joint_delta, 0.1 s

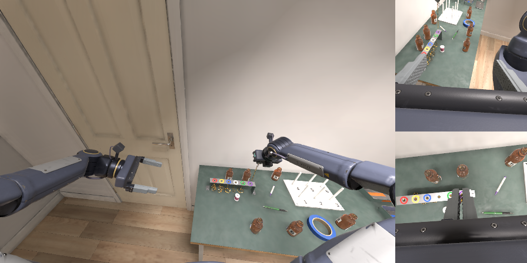R joints 53 20 50 103 125 -41 32, 518 -363 1077, 48 -10 -87, -19 -98 1, 4. L joints -1 9 -16 110 48 81 64, 379 129 1187, 0 -92 -40, -100 -3 7, 110. Torso joints 577. Base. Camera 60 -6 1608, 82 -5 -57, -6 -100 0

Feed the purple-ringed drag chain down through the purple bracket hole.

R500500500500500500500496 B500500500
